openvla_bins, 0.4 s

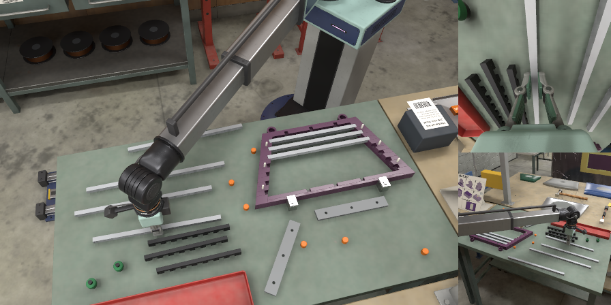R -190 198 1016, 1 57 82, -18 -81 56, 11. Base. Camera 965, -1 -57 -82

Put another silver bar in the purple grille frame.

128 117 112 128 128 128 1 128 128 128
